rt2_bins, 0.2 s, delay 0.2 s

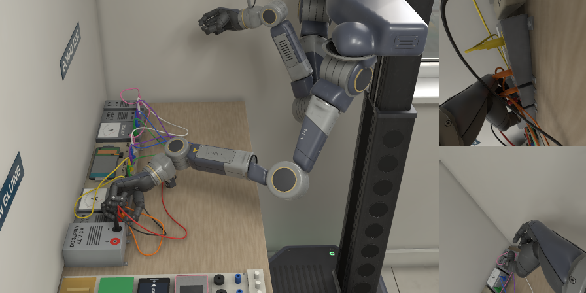R 433 -195 332, 89 19 -42, 21 -98 0, 10, tips 18 29 107, 18 65 108, 7 43 74, -10 40 66, -21 39 59. L 642 358 46, 20 87 -44, -98 21 -3, 10, tips 18 -29 106, 18 -65 108, 7 -44 71, -10 -40 65, -22 -40 56. Base. Camera 432 1468 999, -3 -83 -55, -100 3 1

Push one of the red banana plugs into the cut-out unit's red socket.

0 128 128 128 128 128 128 228 128 128 128 128 128 128 128 128 128 128 128 128 128 128 128 128 129 133 120 131 128 231 128 127 128 128 128 128 128 128 128 128 128 128 128 128 129 128 128 128
